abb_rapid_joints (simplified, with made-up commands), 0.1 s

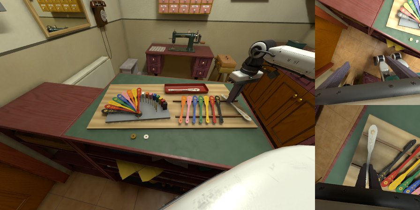R joints 119 85 -119 84 -88 90 7, 390 -579 37, 0 0 -100, 15 99 0, 8. L joints -17 133 41 98 -46 99 -147, 382 308 291, 0 0 -100, 0 -100 0, 128. Torso joints 318. Base. Head -24 44. Camera 145 -33 431, 66 -29 -69, -41 -91 0
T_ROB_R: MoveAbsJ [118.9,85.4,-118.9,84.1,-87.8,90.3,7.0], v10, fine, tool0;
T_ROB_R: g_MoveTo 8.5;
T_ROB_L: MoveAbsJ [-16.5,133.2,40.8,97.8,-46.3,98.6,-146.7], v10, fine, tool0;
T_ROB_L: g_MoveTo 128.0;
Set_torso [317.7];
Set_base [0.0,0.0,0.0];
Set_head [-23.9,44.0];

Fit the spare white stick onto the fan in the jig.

T_ROB_R: MoveAbsJ [119.2,85.4,-118.6,84.0,-87.9,91.0,7.0], v20, fine, tool0;
T_ROB_R: g_MoveTo 0.5;
Set_base [0.0,0.1,0.0];
Set_head [-23.8,43.9];
